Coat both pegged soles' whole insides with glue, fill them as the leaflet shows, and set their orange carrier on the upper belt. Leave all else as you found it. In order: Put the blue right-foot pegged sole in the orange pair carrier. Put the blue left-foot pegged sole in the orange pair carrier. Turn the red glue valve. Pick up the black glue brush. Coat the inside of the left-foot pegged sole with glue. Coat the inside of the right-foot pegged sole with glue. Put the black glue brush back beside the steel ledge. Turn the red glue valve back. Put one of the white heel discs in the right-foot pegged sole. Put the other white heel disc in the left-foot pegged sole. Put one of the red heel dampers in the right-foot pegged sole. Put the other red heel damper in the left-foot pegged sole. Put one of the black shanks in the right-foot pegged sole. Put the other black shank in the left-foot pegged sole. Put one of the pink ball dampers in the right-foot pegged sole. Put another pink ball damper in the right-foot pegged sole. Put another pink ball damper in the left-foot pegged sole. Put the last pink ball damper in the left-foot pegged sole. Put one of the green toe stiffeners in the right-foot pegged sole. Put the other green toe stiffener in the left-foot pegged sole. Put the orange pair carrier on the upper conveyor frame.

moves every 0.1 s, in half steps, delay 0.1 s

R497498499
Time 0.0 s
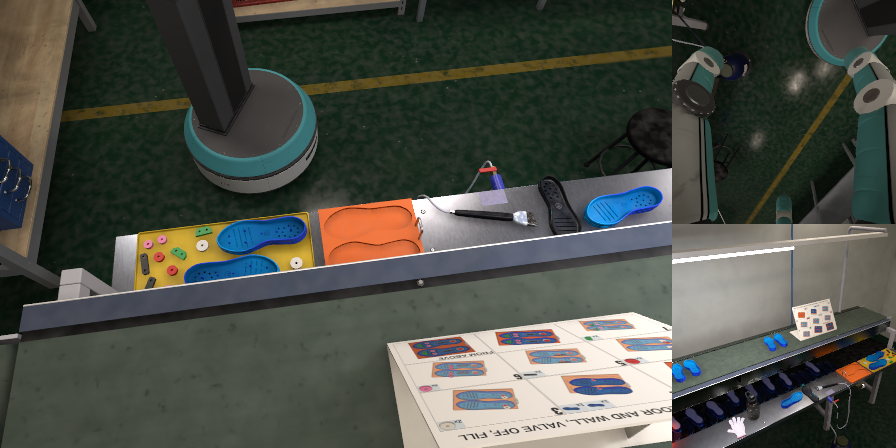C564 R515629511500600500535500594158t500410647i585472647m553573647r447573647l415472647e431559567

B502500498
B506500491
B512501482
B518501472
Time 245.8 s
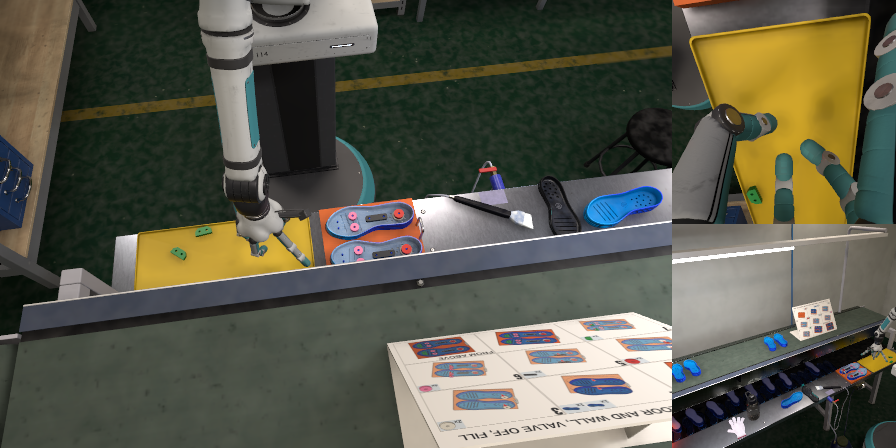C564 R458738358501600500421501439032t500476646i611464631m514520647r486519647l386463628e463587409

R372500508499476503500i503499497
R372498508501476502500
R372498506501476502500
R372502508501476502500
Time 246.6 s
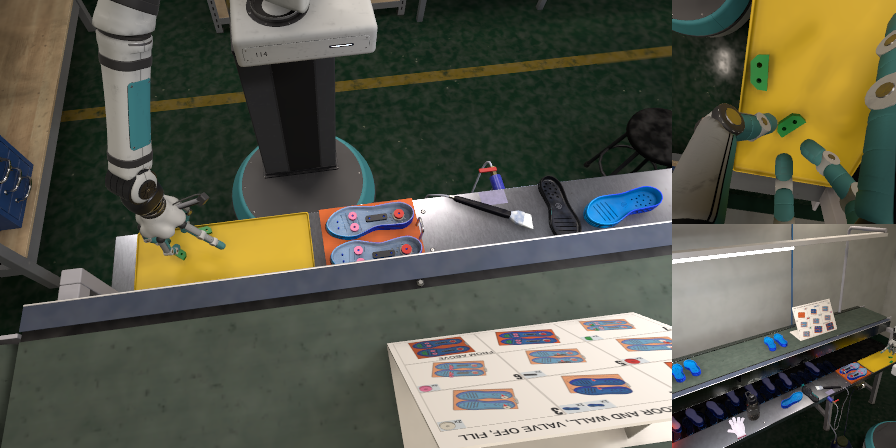C564 R404741360501600500447501415032t500476646i611464631m514520647r486519647l387463629e432597412

hold
R501498502
hold
hold
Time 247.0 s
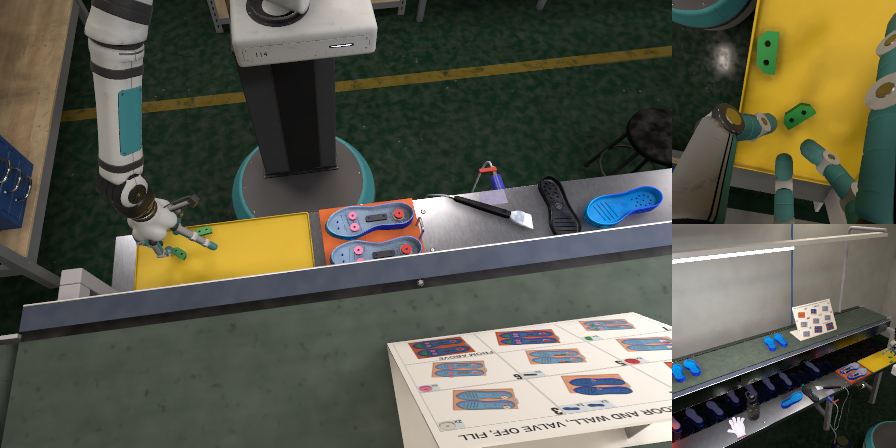C564 R401743360500600500448500414032t500476646i611464631m514520647r486519647l387463629e432598411

hold
R503498503
R505498502
hold
hold
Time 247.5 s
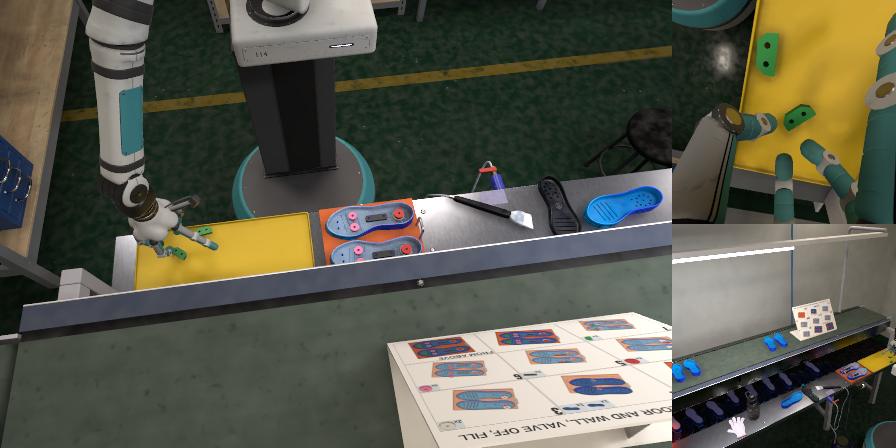C564 R402743360500600500448500414032t500476646i611464631m514520647r486519647l387463629e432597411

hold
R504512494
R509530485
R510546483
R507550486
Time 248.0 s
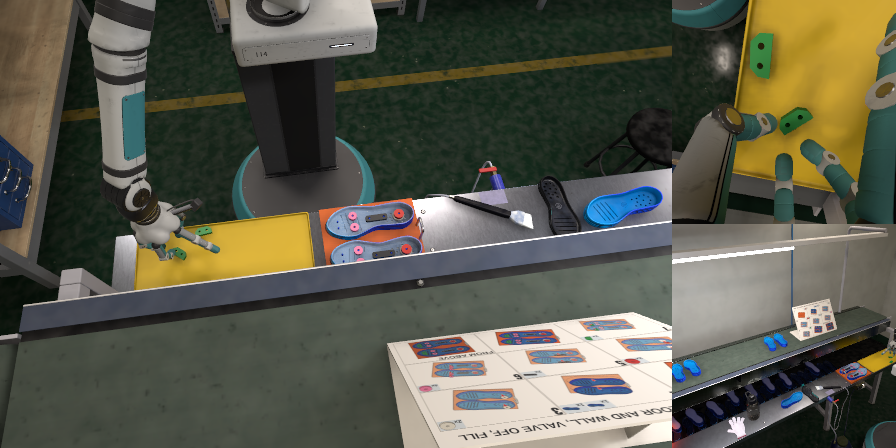C564 R402746359500600500448500415032t500476646i611464631m514520647r486519647l387463629e432600409

R504538494
R502520499t500501500i502499498m499498500r501498500
Rt500504500m497495500r503496500
R502502504
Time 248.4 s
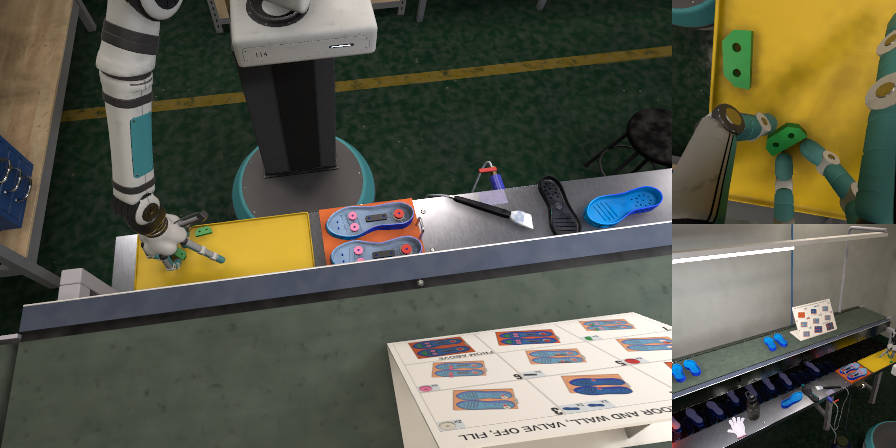C564 R403754356500600500448500414031t500476646i611464631m514519647r486519646l387463629e431607406

Rt500504500m497496500r503496500
Rm499499500r501499500
Rt500503499i499500500m498498499r502498499l501500501
R502498504t500504498i496501503m497497498r502497498l504501504
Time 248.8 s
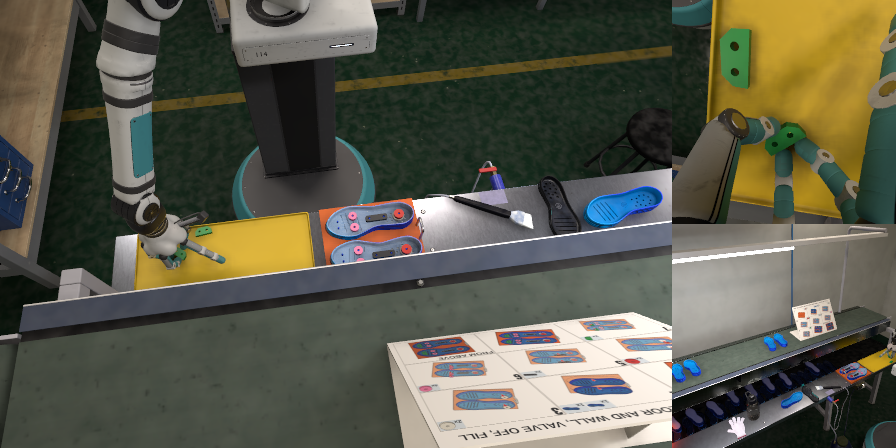C564 R403754356500600500448500414022t500481646i612464630m511515647r489515647l387463629e431607406

R502478504i495502504l506502505
R506452504500496500500i497501503l506502505
R529428507500476500500m499497499l505502504
R555420511500452500500i501500499l506502504
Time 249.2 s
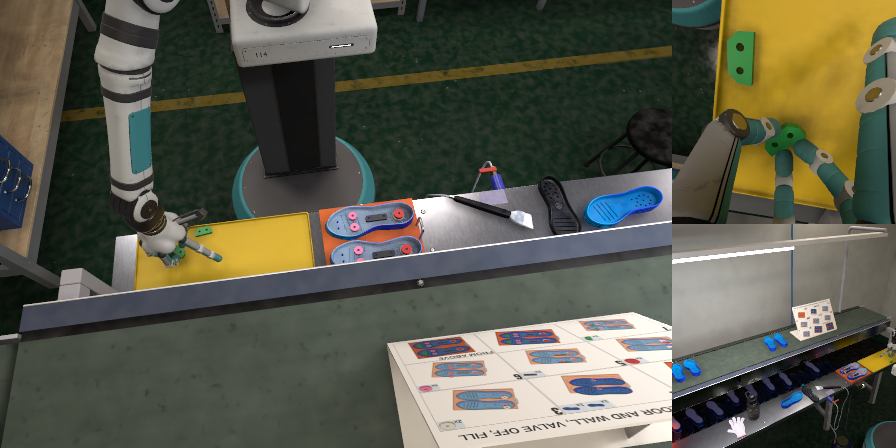C564 R404748357500600500451500413020t500481646i604466637m510514646r490514646l393465635e434600409

R586442512500436500500l506502504
R609474515500428500500i499500501l506502504
R619492518500426500500i497501502r501497499l504501503
R620496519500426500500
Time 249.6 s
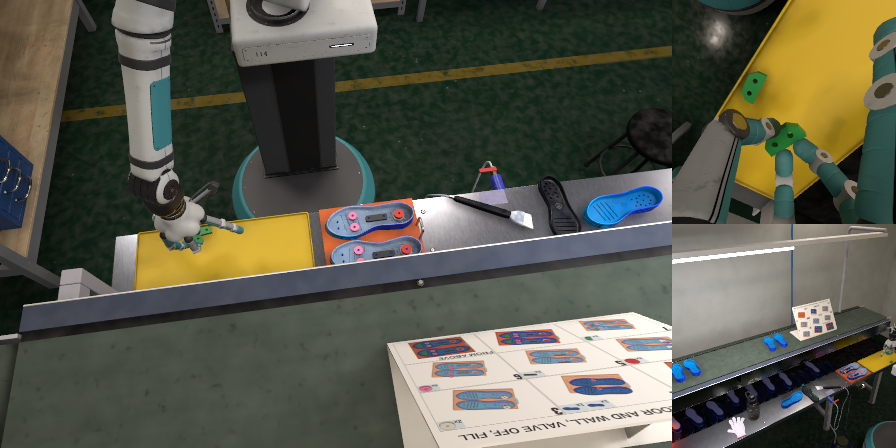C564 R424738359500600500498500400020t500481646i605466636m510514646r490514646l400468639e446589411

R620498519502428499500
R618498520502428499500i498501501
R618500520499426498500i497501502l501500500
R619498518499426498500
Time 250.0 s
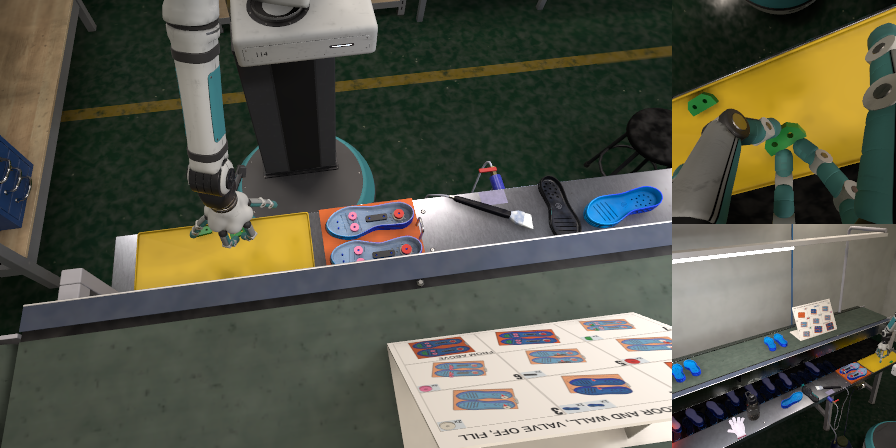C564 R450738363499600500551500414019t500481646i600468639m510514646r490514646l402468641e460585411

R619498518500428500500
R617498518500428500500
R617498518501426497500
R617500518501426497500
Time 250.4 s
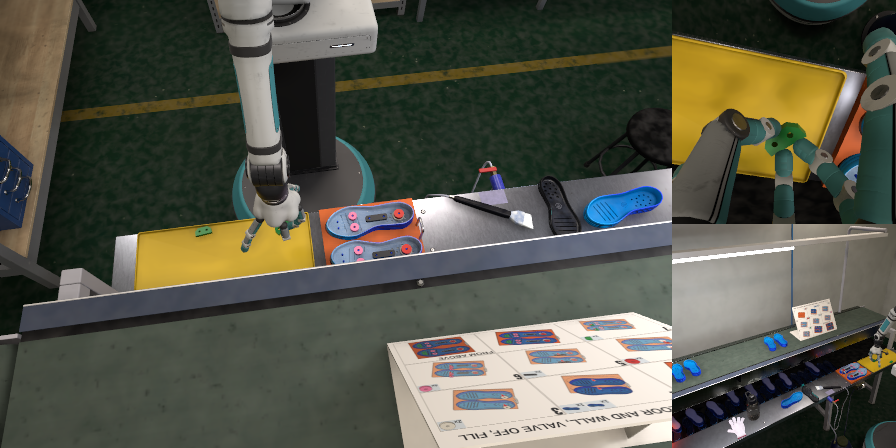C564 R476738367499600500588501453019t500481646i599468640m510514646r490514646l403468641e475584412

R617506518501428497500
R610514517499430498500
R584524513499448498500
R552530510499468498500i499500500m500497499
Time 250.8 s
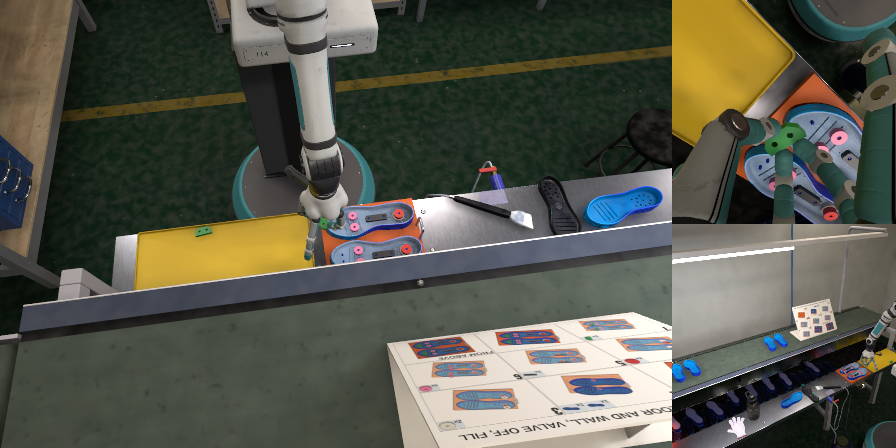C564 R498740370499600500600501499019t500481646i599468640m510514646r490514646l403468640e487585413

R522522506
hold
R498498501499500498500
hold
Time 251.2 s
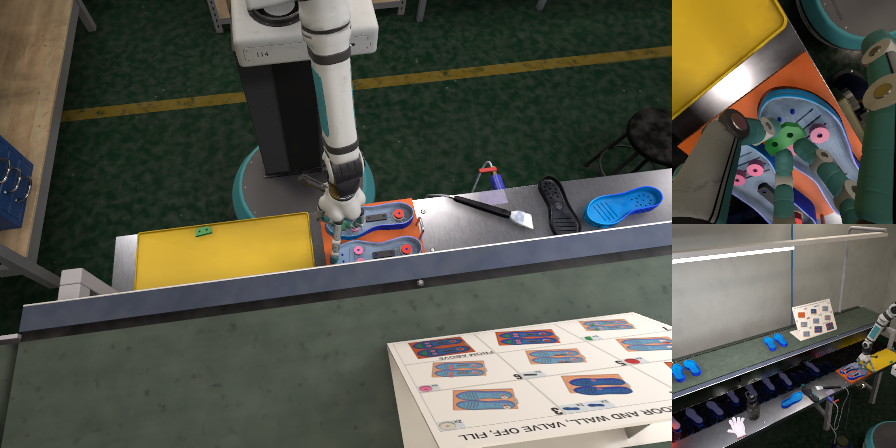C564 R505744371500600500599500514019t500481646i597468641m511514646r490514646l403468640e492588411

hold
hold
hold
R496498500
R494498501
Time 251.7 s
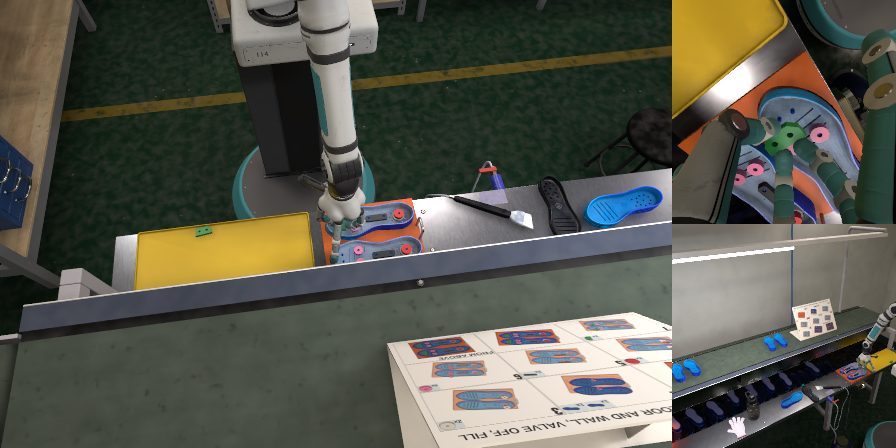C564 R505744371500600500599500514019t500481646i598468640m511514646r490514646l403468640e492588411

hold
hold
hold
R493510510r500497499
R489520516500502500500
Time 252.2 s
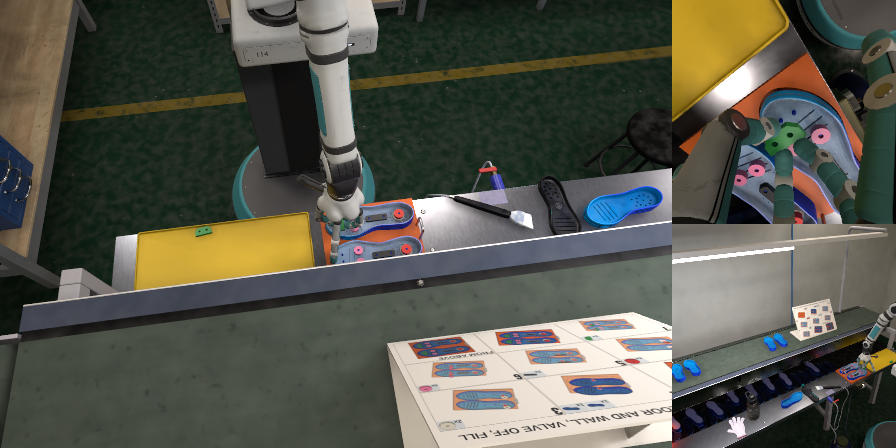C564 R505744371500600499599500514019t500481646i598468640m511514646r490514646l403468640e491589411

R490520513
R496514506
R499510503
R499508503
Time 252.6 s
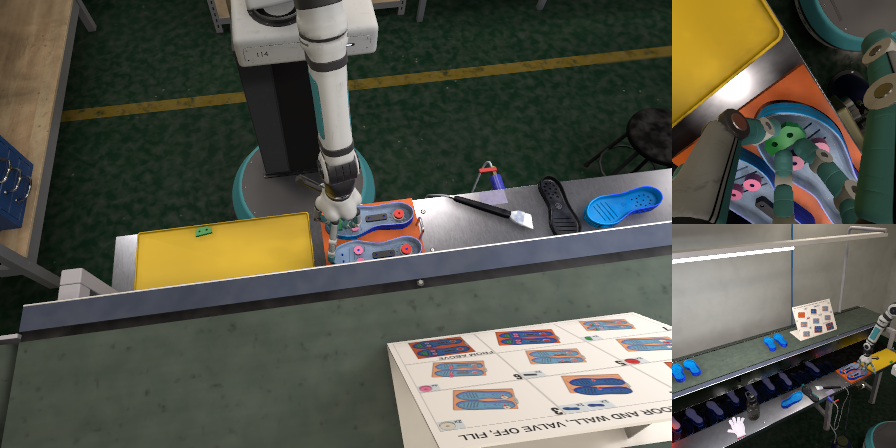C564 R503748373500600500599500513019t500481646i598468640m510514646r490514646l403468640e492591409

R498506501
R498506501
hold
hold
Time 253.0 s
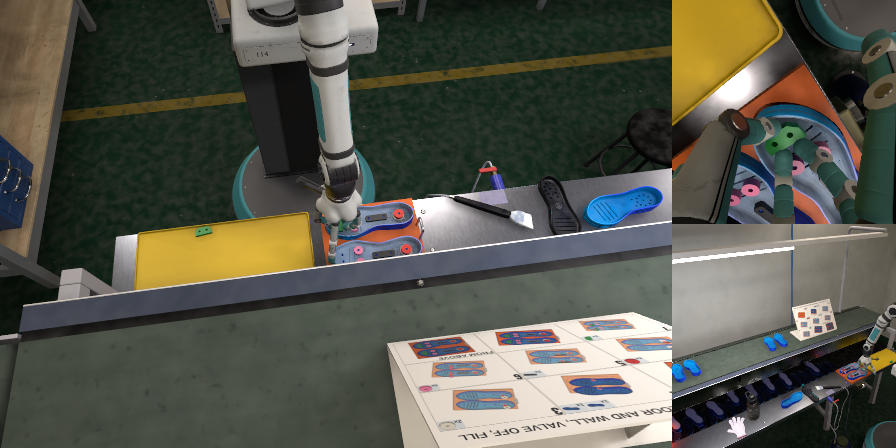C564 R504750373500600499599500513019t500482646i598468640m511514646r489514646l402468640e492592408

hold
R497502503t500502499m500499499r500499499
Rt500499500m500499500r500499500
Rm501500500r499500500
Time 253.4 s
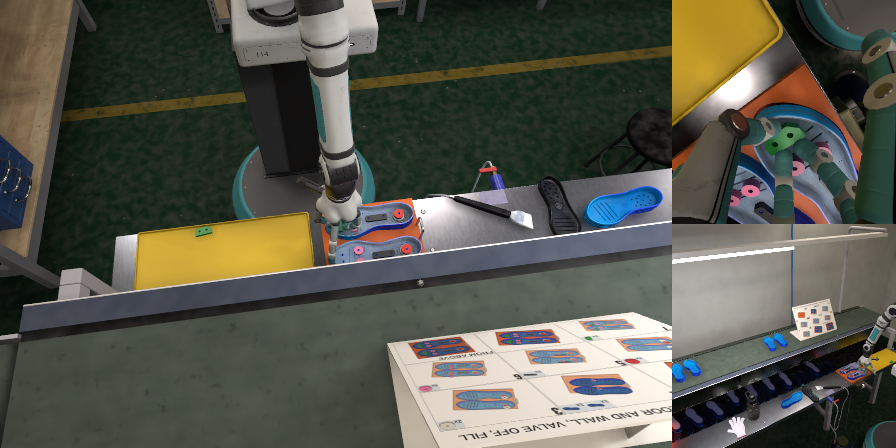C564 R504750373500600499599500513020t500482646i598468640m511514646r489514646l402468640e492592408

Rm501500500r499500500
Rt500498501m501501500r499501500
Rt500497501
R496498502t500496501m501501500r499501500
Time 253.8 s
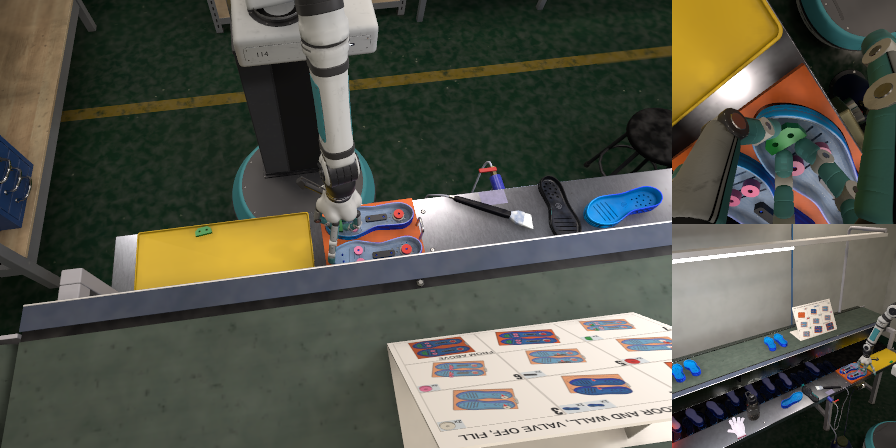C564 R504750373500600499599500513022t500481645i598468640m511515646r489515646l402468640e492592408

R496490502
R496470502t500494501m502502500r498502500
R487452501502502499500t500495500
R452444495499514503500t500498500i505498497m502503500r498503500l495499497
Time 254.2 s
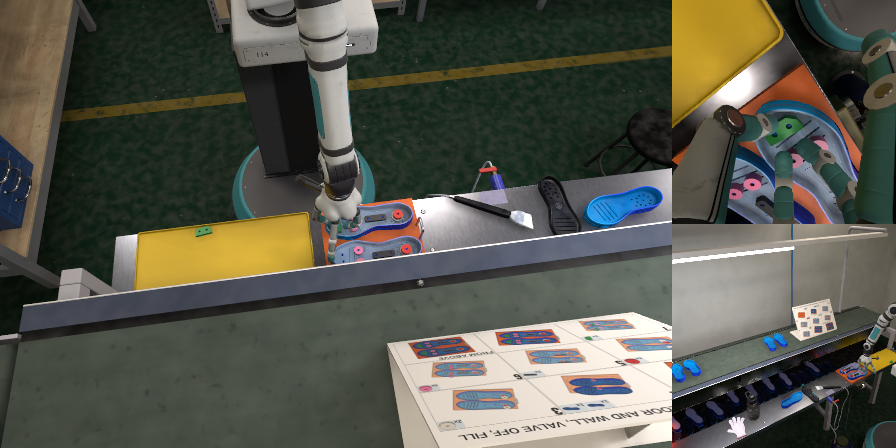C564 R503746373500600499599500513028t500476646i598468640m513517646r487517646l402468640e491590410

R413450486495530504500i510497494l491497494
R389470481495538504500i511497492l490497493
R377490479495542504500i509497493l491497493
R374500481494544507500i506498495m500501500l494498495
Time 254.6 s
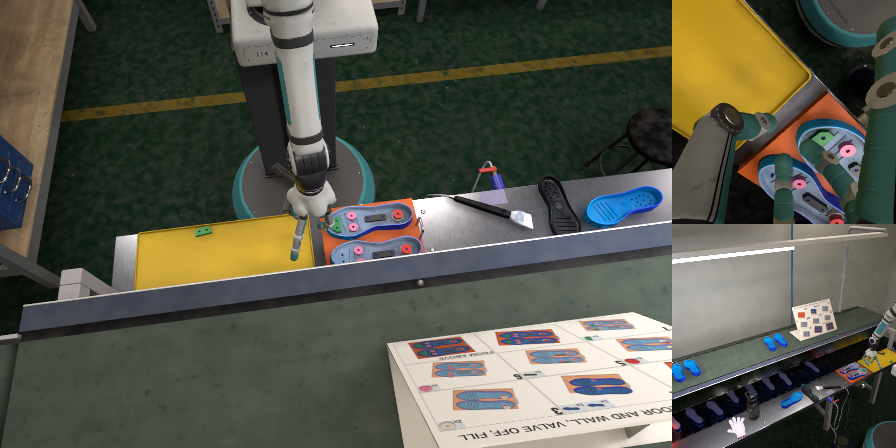C564 R481738369497600497599502486032t500475646i609465633m514519646r486519646l392465633e477583413

R374500481492544508500l496499496
R375498478492544506500i501499498
R375498478489544505500l498500498
R373500479489544505500i501500498
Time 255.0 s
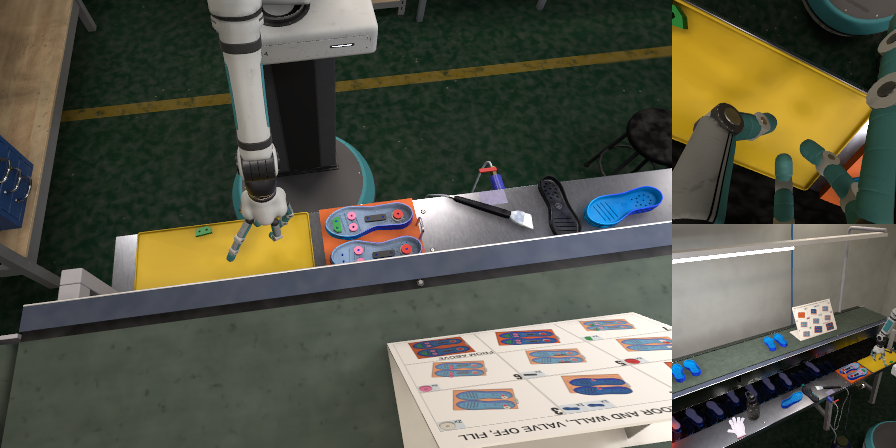C564 R457738365493600494591504459033t500475646i611464631m514520646r486519646l388464630e467583413

R373500479491544504500i504499496
R373498479489544505500i504499496
R374498477489544505500
R375500478488542503500i504499496
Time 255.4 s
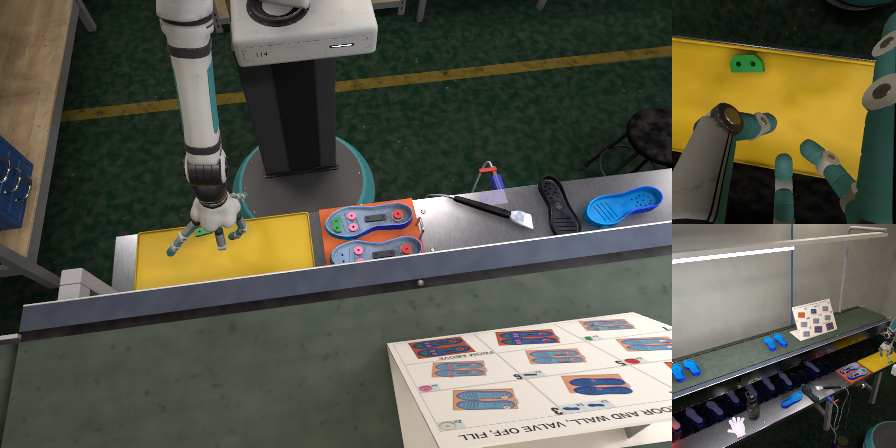C564 R427738360487599489570501428033t500475646i610464632m514520646r486519646l387464629e450587413

R375500478488542503500
R377510479486544504500i504499496
R385520481486542502500
R415534485490530502500
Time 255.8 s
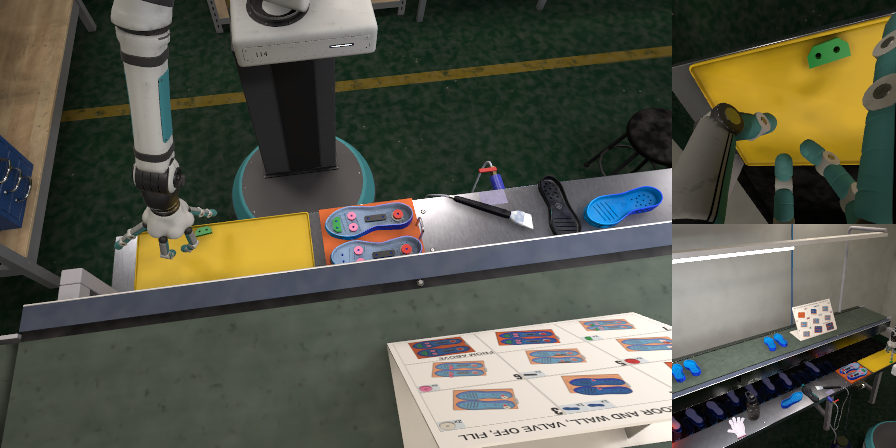C564 R401741355482597485544494410033t500475646i610464632m514520646r486519646l387464629e437593412

R450542491495518502500
R481540497496508502500
R496528500
R501514502
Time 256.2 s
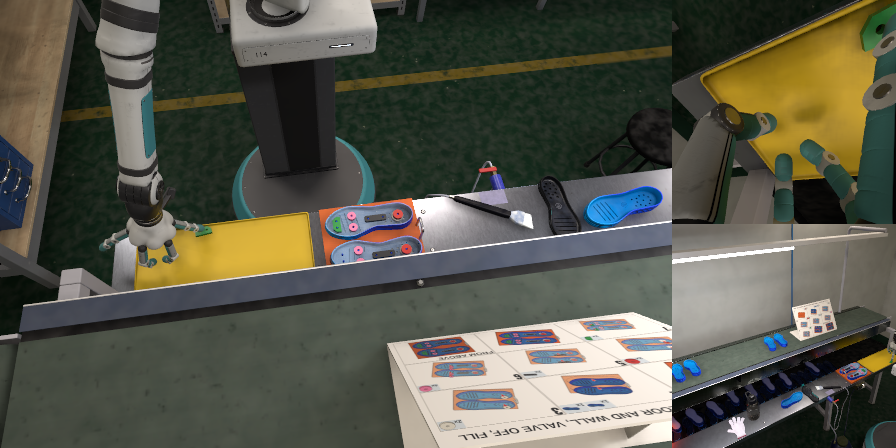C564 R394748354480597484536492407033t500475646i610464632m514520646r486519646l387464629e433600409

R501506502
R501504502i505498495
R500502500
R501502493i505498495
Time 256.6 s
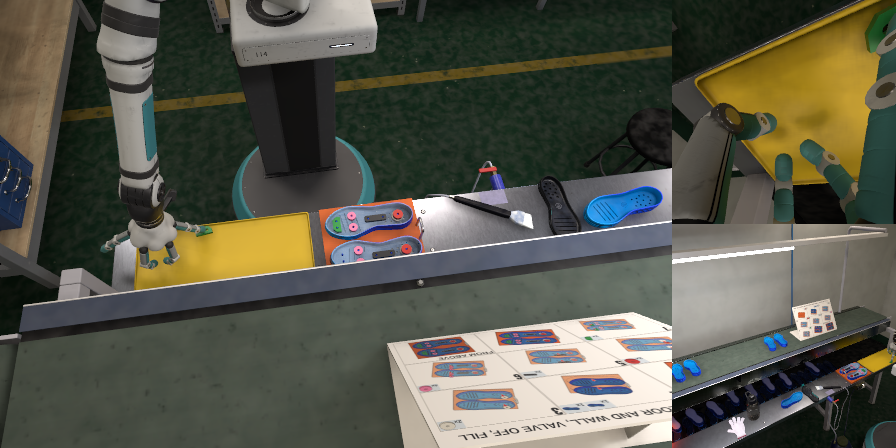C564 R394750353481597484536492407033t500475646i613463629m514520646r486519646l387464629e432602409

R503500486i502499498
R503498481i502500498
R503496481i500501500
R501498488
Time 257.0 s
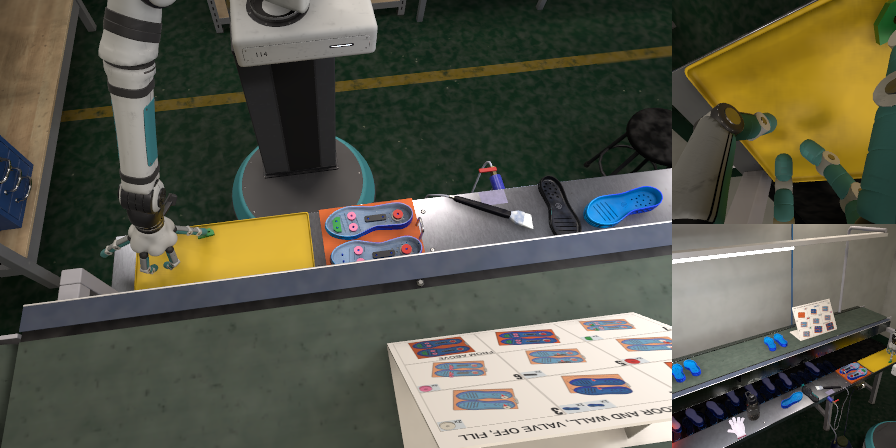C564 R394750349480597484536492407033t500475646i615463626m514520646r486519646l387464629e433603407

R501496497
R501486502i499500500
R501476502
R503464503
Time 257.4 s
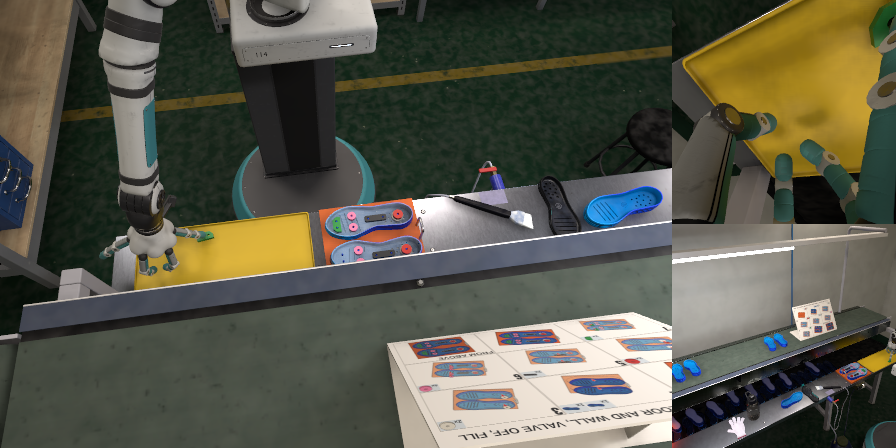C564 R394748349480597484536492407033t500475646i612464630m514520646r486519646l387464629e433602407

R508460509i503499497
R532468534506504493500
R556480558512506484500
R567490569516508476500i503499497
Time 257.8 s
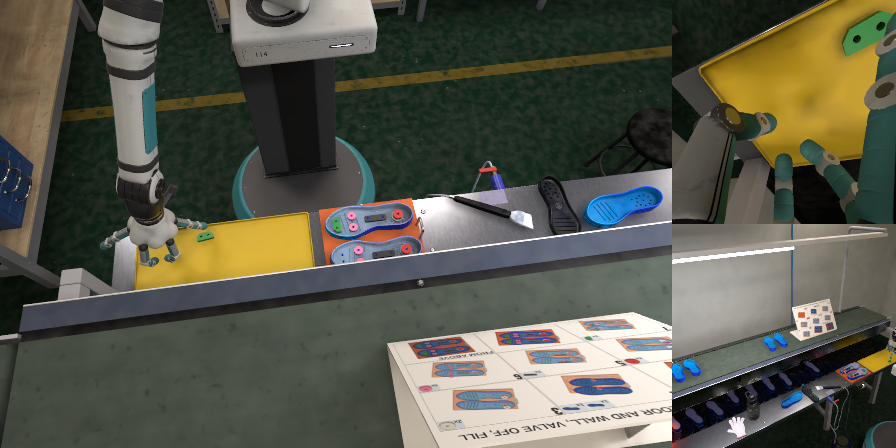C564 R399742354483598487534493406033t500475646i611464631m514520646r486519646l387464629e435596411

R566496567518510472500
R553504556516508478500
R537512540510506487500
R520510522
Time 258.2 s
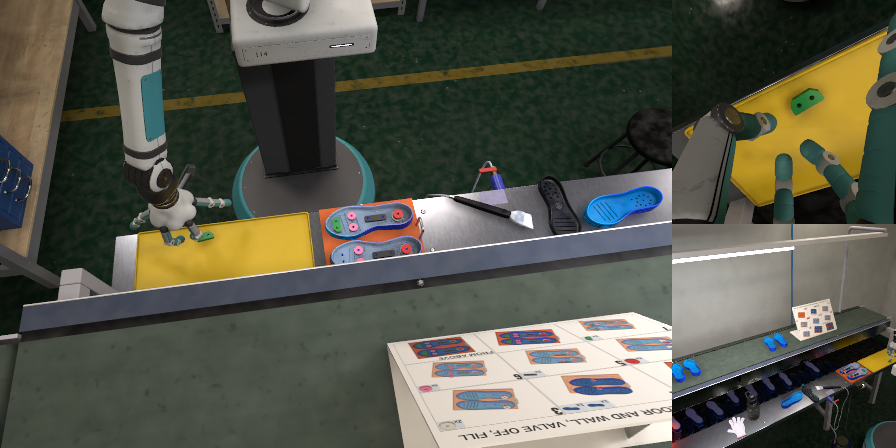C564 R413742367499600499527499404033t500475646i612464630m514520646r486519646l387464629e437591413

R506502508501500497500
hold
hold
R501500502
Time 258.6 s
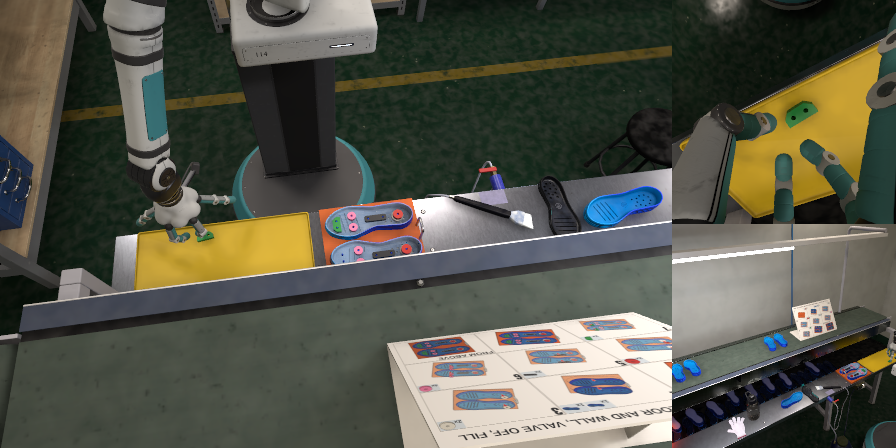C564 R413743368500600500527500404033t500475646i612464630m514520646r486519646l387464629e437592413

hold
R503500501
R503500503
hold
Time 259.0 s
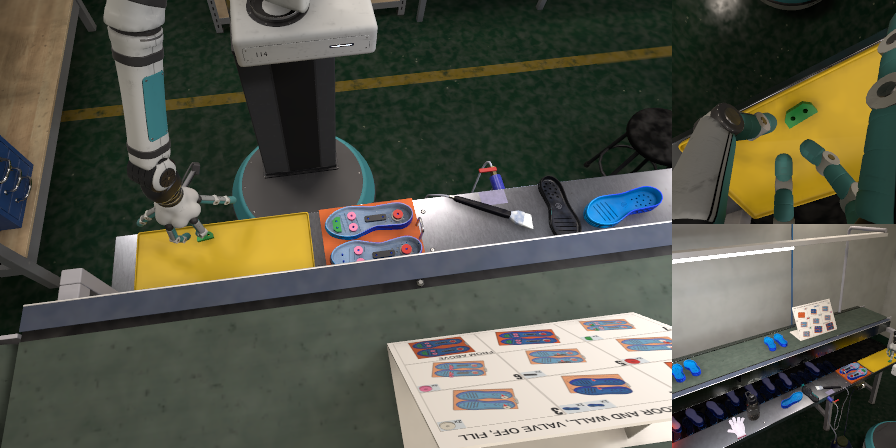C564 R414743368500600500527500404033t500475646i612464630m514520646r486519646l387464629e437592413

hold
hold
R511512500
R521530497500502500500
R523546497
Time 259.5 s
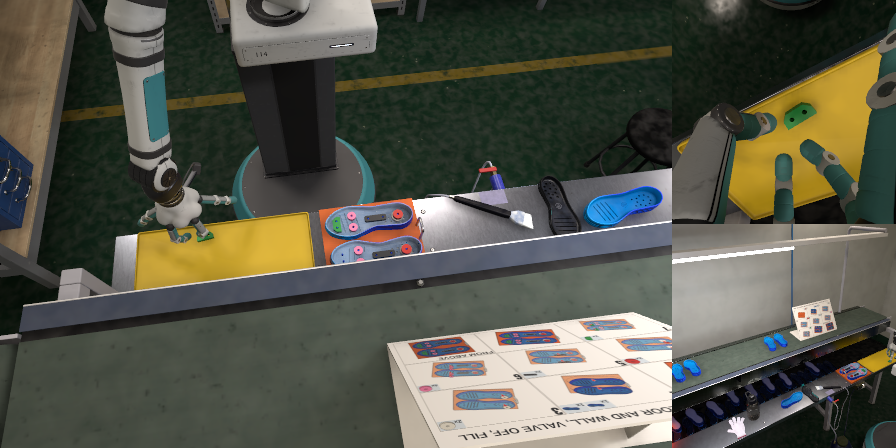C564 R414744368500600500527500404033t500475646i612464630m514520646r486519646l387464629e437592413

R518550496
R511538500
R503520503t500501500i501500499m499499500r501499500
R501506502t500504500m497496500r503496500
